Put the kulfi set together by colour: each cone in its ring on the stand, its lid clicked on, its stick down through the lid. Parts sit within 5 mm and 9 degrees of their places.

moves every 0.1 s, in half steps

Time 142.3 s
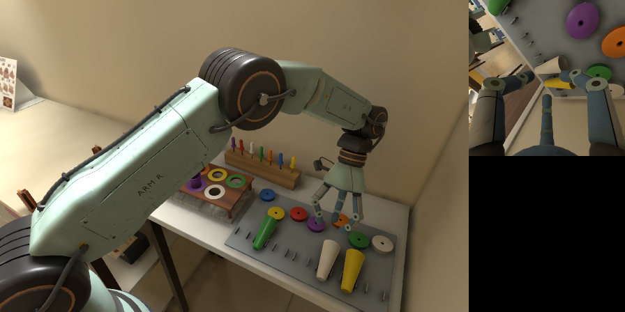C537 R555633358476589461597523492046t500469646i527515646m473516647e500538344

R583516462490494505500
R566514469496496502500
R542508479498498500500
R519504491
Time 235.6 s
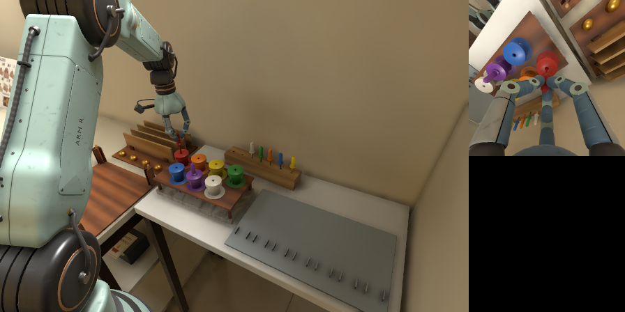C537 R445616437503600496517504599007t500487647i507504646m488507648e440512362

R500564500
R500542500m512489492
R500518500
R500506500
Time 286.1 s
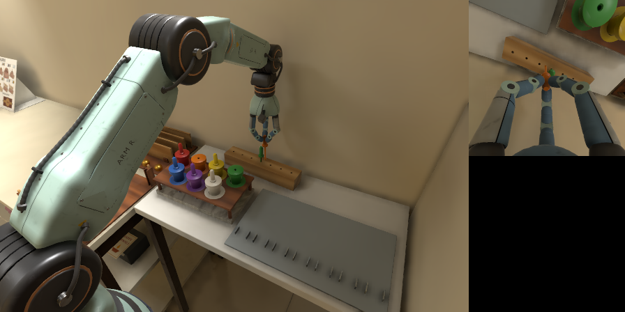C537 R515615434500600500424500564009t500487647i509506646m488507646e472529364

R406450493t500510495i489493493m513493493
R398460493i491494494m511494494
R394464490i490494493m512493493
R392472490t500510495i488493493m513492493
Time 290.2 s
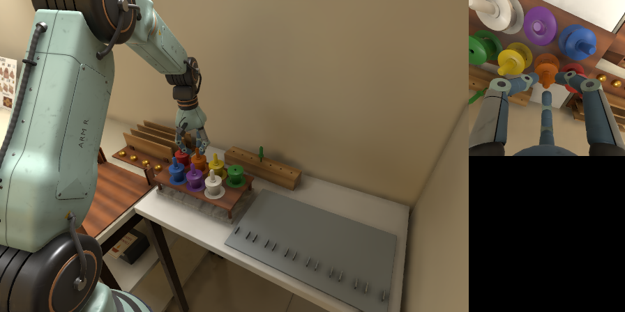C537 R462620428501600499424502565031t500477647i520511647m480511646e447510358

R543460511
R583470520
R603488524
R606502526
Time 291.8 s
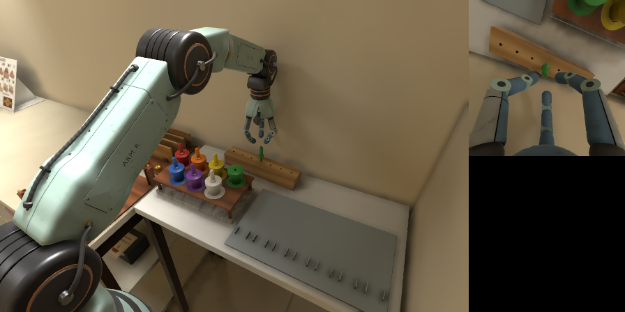C537 R514622440500600500424500565031t500477647i520511647m480511646e472535369

R502548494
R502550494t500505500i495498500m504498500
R500540498t500505500i495497500m504498500
R500522500t500505500i495497500m504498500
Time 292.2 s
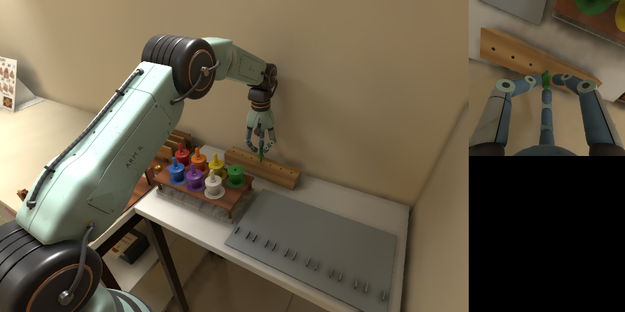C537 R515632440500600500424500565020t500482647i515509647m484509647e473538370

R500506500t500505500i495497500m504498500
Rt500505500i495497500m504497500
Rt500505500i495497500m504497500
Rt500500499i495497500m500499500
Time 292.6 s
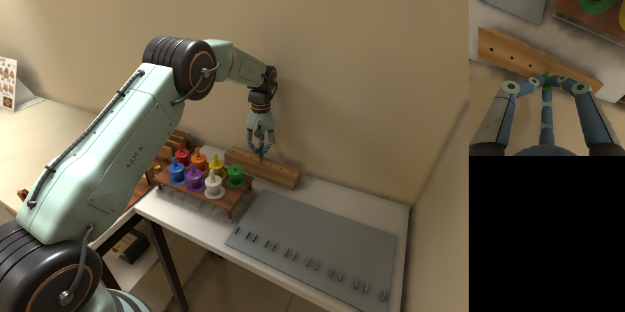C537 R515632440500600500424500565011t500487647i510506647m487508647e473538370

Rt500503499i496498498m504498498
R500498500t500507496i492495494m509495494
R500476500t500509496i491494493m512494494
R498448500m511494494
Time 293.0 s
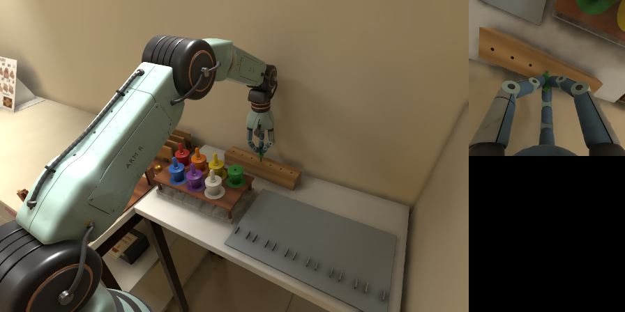C537 R515632440500600500424500565009t500488647i509505647m488507647e473537370

R494430494
R487424485i491495495m510494495
R474428466
R460436449
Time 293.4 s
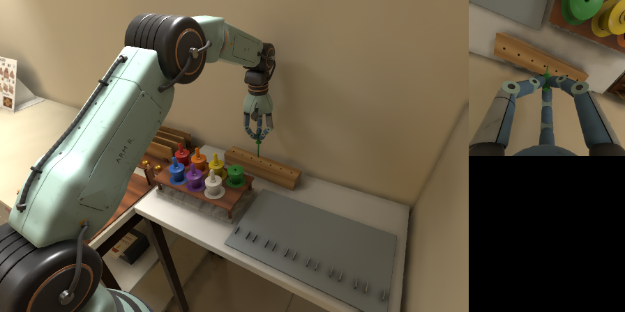C537 R511615436500600500424500565008t500488646i509505646m488507646e469526364

R450446438
R447454434t500509495i489494493m512492493
R445466432t500510495i487493493m513492493
R443476430t500511495i487493492m514491492
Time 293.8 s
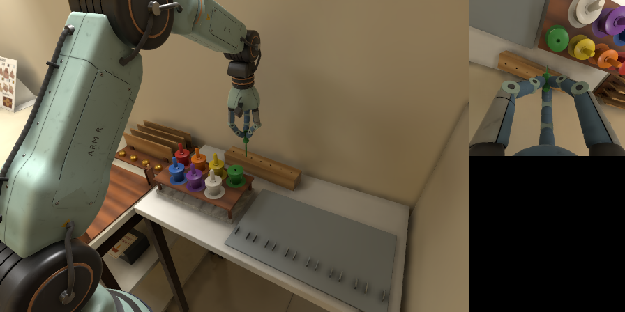C537 R500605421500600501424500565008t500489646i509505646m488507646e461509351

R452490442
R465500457
R482504477t500509495i489494493m512492493
Rt500507497i491495495m510493495
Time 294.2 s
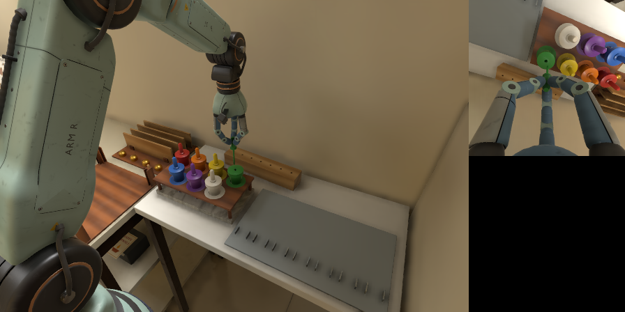C537 R492604412500600501424500565008t500489646i509505646m488507646e456502343

hold
hold
R502508498496500498500t500508496
R502516494494500494500
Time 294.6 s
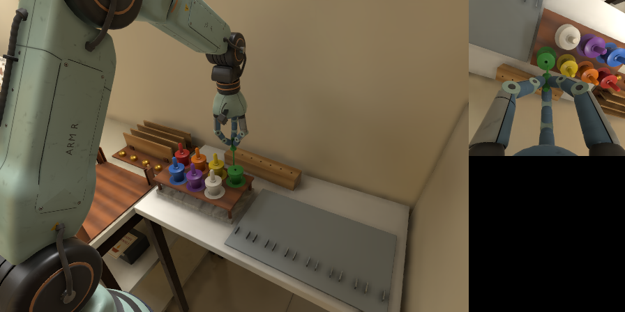C537 R492605411501600499424501565008t500488647i509505646m488507647e456503344

R500528496494500496500
R498538498498500498500
R500558500
R500572500
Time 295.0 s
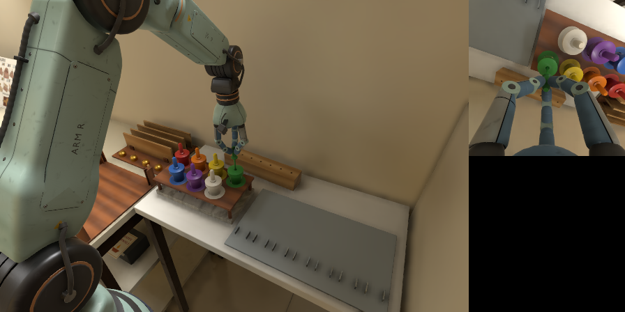C537 R492613411503600497424504565008t500488647i509505646m488507647e457505347

R500562500
R500540500
R500518500
hold
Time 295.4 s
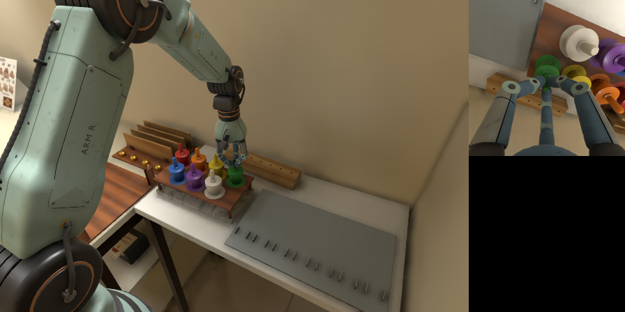C537 R492623411503600497424504565008t500489647i509505646m488507647e459509351

R500500500m511493494
hold
Rt500506497i494497496m508495495
Rt500502499i498499499m503498499
Rt500499500i501500500m499500500
Rt500497500i502501500m497501500
Rt500495500i504502500m495502500
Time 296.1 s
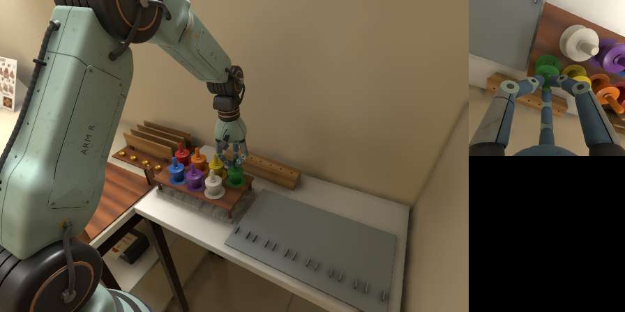C537 R492623411503600497424504565012t500486647i511506647m486508647e459508351

Rt500484499i516510499m485509499
Rt500479500i521512500m482511500
Ri517510500m487508500
hold
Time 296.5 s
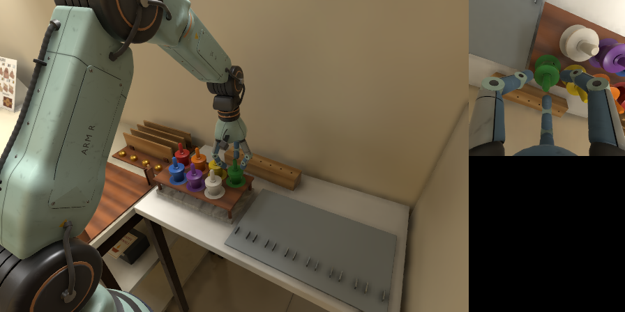C537 R492623411503600497424504565050t500467647i528516646m471517647e459509351

hold
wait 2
R500498500
R500492500
R500486500
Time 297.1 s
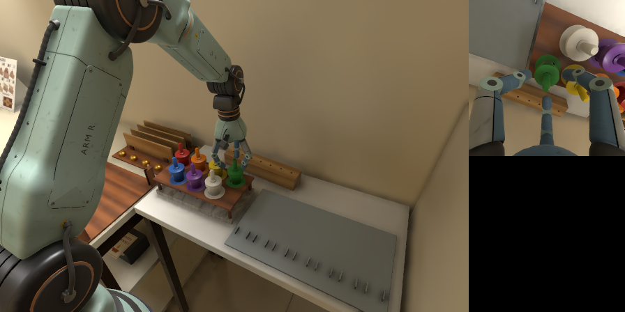C537 R492622411503600497424504565056t500464647i531518647m469518647e459508351

R500478500
R498468496
R491454483
R482444471
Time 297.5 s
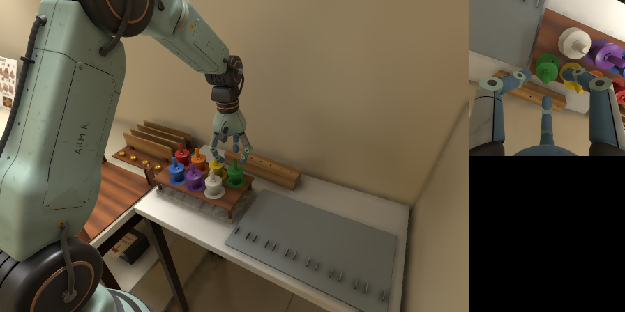C537 R492615409503600497424504565056t500464647i531518647m469518647e457505346

R477442464
R477442460
R479446462
R481452464
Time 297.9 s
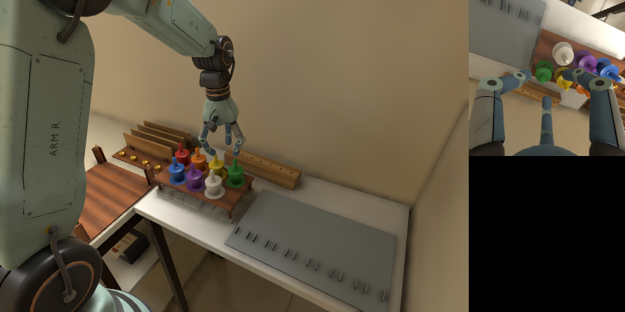C537 R487603401503600498424504565056t500464647i531518647m469518647e451497335

R482460469
R484468475
R491482487
R498494496
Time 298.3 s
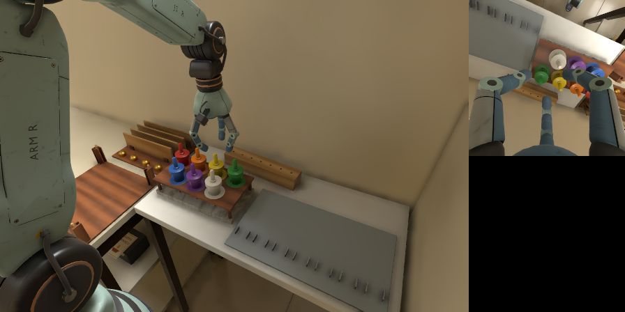C537 R483596395503600498424504565056t500464647i531518647m469518647e447494328

hold
hold
hold
hold
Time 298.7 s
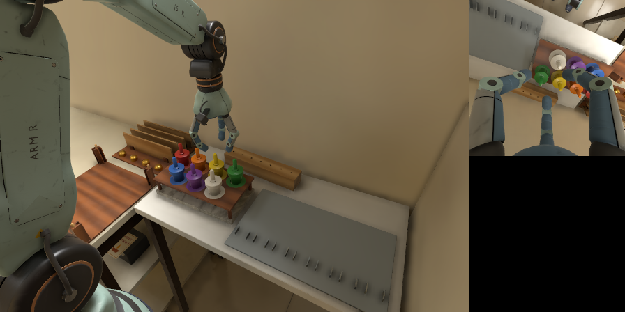C537 R483596395503600497424504565056t500464647i531518647m469518647e447494328

hold
hold
hold
hold
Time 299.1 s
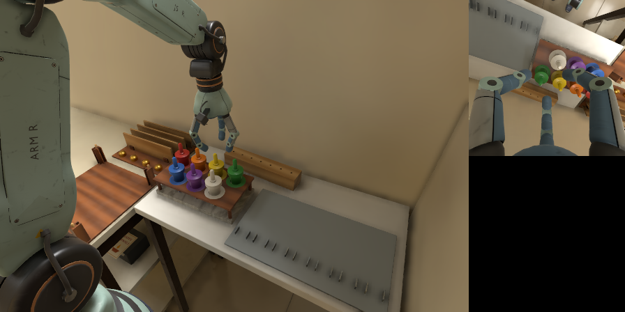C537 R483596395503600497424504565056t500464647i531518647m469518647e447494328

hold
hold
hold
hold
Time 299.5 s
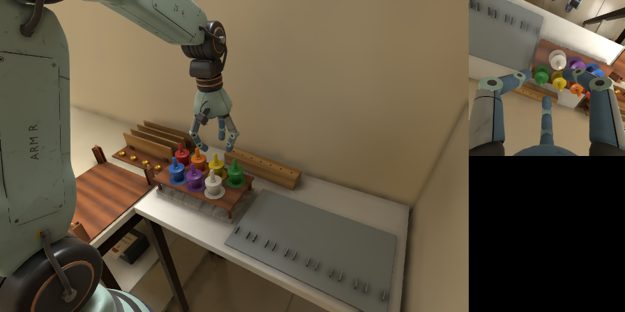C537 R483596395503600497424504565056t500464647i531518647m469518647e447494328

done
